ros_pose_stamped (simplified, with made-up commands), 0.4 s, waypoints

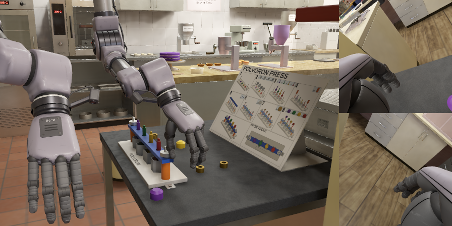R 620 60 124, 0 0 -100, 100 0 0, 96, tips 15 -12 123, 26 105 124, 5 106 125, -16 106 122, -40 102 103. L 459 342 87, 0 1 -100, -91 -41 -1, 58, tips 16 -13 124, 24 -86 126, 5 -86 125, -11 -40 66, -27 -38 59. Base. Camera 1143 37 397, -90 35 -25, 37 93 0
right_pose: {position: {x: 0.6205, y: 0.0600, z: 0.1240}, orientation: {x: 0.707, y: 0.707, z: 0.001, w: 0.000}}
right_gripper: {position: 0.0960}
right_thumb: {thumb_x: 0.0150, thumb_y: -0.0120, thumb_z: 0.1231}
right_index: {index_x: 0.0259, index_y: 0.1054, index_z: 0.1244}
right_middle: {middle_x: 0.0050, middle_y: 0.1063, middle_z: 0.1253}
right_ring: {ring_x: -0.0161, ring_y: 0.1062, ring_z: 0.1217}
right_little: {little_x: -0.0397, little_y: 0.1020, little_z: 0.1032}
left_pose: {position: {x: 0.4594, y: 0.3416, z: 0.0874}, orientation: {x: -0.840, y: 0.542, z: 0.003, w: 0.005}}
left_gripper: {position: 0.0581}
left_thumb: {thumb_x: 0.0162, thumb_y: -0.0132, thumb_z: 0.1243}
left_index: {index_x: 0.0241, index_y: -0.0862, index_z: 0.1258}
left_middle: {middle_x: 0.0050, middle_y: -0.0864, middle_z: 0.1249}
left_ring: {ring_x: -0.0113, ring_y: -0.0402, ring_z: 0.0658}
left_little: {little_x: -0.0271, little_y: -0.0380, little_z: 0.0593}
base: {forward: 0.0000, left: 0.0000, turn_left: 0.000}

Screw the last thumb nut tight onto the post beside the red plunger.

right_pose: {position: {x: 0.6199, y: 0.0588, z: 0.1236}, orientation: {x: 0.707, y: 0.707, z: 0.000, w: 0.000}}
left_pose: {position: {x: 0.4572, y: 0.3272, z: 0.0855}, orientation: {x: -0.842, y: 0.539, z: 0.001, w: 0.005}}
left_gripper: {position: 0.0712}
left_thumb: {thumb_x: 0.0187, thumb_y: -0.0006, thumb_z: 0.1244}
left_index: {index_x: 0.0241, index_y: -0.0861, index_z: 0.1258}
left_middle: {middle_x: 0.0050, middle_y: -0.0858, middle_z: 0.1249}
left_ring: {ring_x: -0.0116, ring_y: -0.0409, ring_z: 0.0650}
left_little: {little_x: -0.0270, little_y: -0.0377, little_z: 0.0585}
base: {forward: 0.0000, left: 0.0005, turn_left: 0.000}
